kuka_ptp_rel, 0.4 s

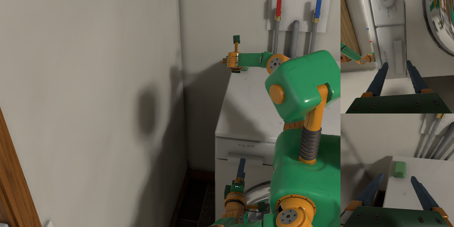R joints -23 126 -18 66 78 -52 -89, 305 -670 907, 3 -84 -55, -100 -2 -2, 80. L joints 63 2 -123 91 -93 -33 -114, 234 -227 761, 0 -100 0, -1 0 -100, 52. Torso joints 623. Camera 133 900 1827, 23 -77 -59, -97 -25 -6

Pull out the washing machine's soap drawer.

R: PTP_REL {A1 -0.86, A2 -0.11, A3 0.89, A4 -1.23, A5 1.71, A6 -1.75, A7 -0.84}
L: PTP_REL {A1 -0.54, A2 0.00, A3 -0.16, A4 -0.20, A5 -0.63, A6 -0.76, A7 -0.14}
L: GRIP(49.0)
